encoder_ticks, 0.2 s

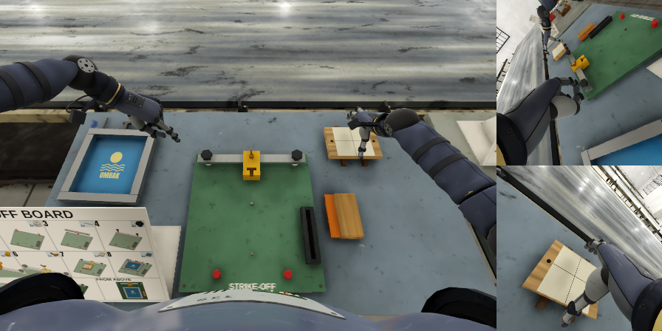R joints 32 43 -43 77 38 -47 25, 612 -330 54, 0 2 -100, 100 3 0, 96, tips 15 -31 111, 21 125 111, 4 125 112, -12 126 109, -30 121 88. L joints 83 54 -109 78 133 -56 -87, 526 275 154, 0 0 -100, 0 100 0, 0, tips 33 -78 94, 29 -110 121, 5 -40 64, -10 -38 59, -22 -38 55. Torso joints 860. Base. Head 2 60. Camera 117 2 705, 50 2 -87, 3 -100 0
2412,2537,1559,2928,2484,1514,2333,96,15,-31,111,21,125,111,4,125,112,-12,126,109,-30,121,88,2992,2660,809,2937,3557,1413,1061,0,33,-78,94,29,-110,121,5,-40,64,-10,-38,59,-22,-38,55,860,0,0,2048,2070,2730

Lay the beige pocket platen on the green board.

2402,2517,1555,2892,2471,1547,2327,96,15,-32,111,21,125,111,4,125,112,-12,126,109,-30,121,88,2992,2660,809,2937,3557,1413,1061,0,32,-78,94,29,-110,122,5,-40,63,-10,-38,58,-22,-38,55,860,0,0,2048,2068,2728
